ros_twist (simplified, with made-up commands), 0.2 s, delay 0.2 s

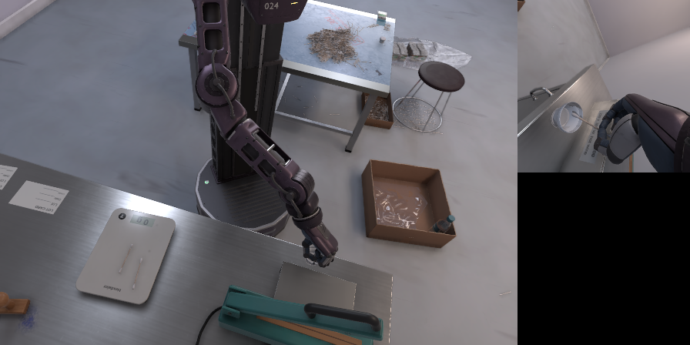R 666 -110 918, 33 -31 -89, 69 72 0, 0, tips 15 32 90, 17 43 92, 5 37 58, -8 34 51, -18 34 46. Camera 859 -388 1650, -52 27 -81, 36 93 8

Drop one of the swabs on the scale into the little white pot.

twist: {linear: {x: -0.003, y: 0.001, z: -0.035}, angular: {x: 0.01, y: -0.04, z: 0.00}}
gripper: {position: 0.000}
thumb: {thumb_x: 0.000, thumb_y: 0.000, thumb_z: 0.000}
index: {index_x: 0.000, index_y: 0.000, index_z: 0.000}
middle: {middle_x: 0.000, middle_y: 0.000, middle_z: 0.000}
ring: {ring_x: 0.000, ring_y: 0.000, ring_z: 0.000}
little: {little_x: 0.000, little_y: 0.000, little_z: 0.000}
